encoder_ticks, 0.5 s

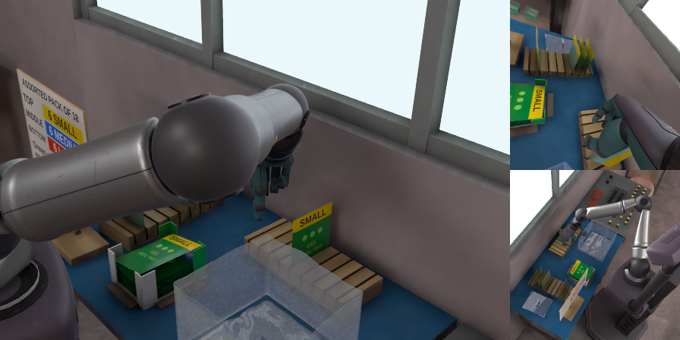R joints 51 64 78 103 -50 48 -25, 504 87 135, -12 -10 -99, 42 90 -14, 15, tips 15 26 124, 15 68 126, 7 44 74, -10 40 66, -22 39 59. Torso joints 682. Base. Camera 51 -711 707, 43 77 -48, 87 -49 1
2623,2773,2936,3218,1478,2595,1760,15,15,26,124,15,68,126,7,44,74,-10,40,66,-22,39,59,682,0,0,2048

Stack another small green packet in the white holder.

2584,2917,3027,2984,1530,2853,1358,15,15,26,124,15,68,125,7,44,74,-10,40,65,-21,39,60,683,0,0,2048
